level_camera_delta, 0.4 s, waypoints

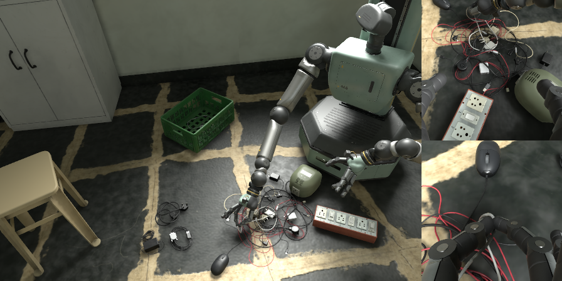R 13 1333 802, -46 57 -67, -85 -9 51, 0, tips 0 -6 146, 23 82 144, 0 8 148, -23 78 145. L 430 1098 877, -77 64 3, 5 1 100, 104, tips 0 62 146, 23 -102 129, 0 -60 147, -23 -102 129. Camera 1405, -7 69 72, 100 9 0

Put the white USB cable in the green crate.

R492501520500477497500t500511495i500500500m500484493r500500500 L500500500500500500474t500490499i500501501m500517500r500501501
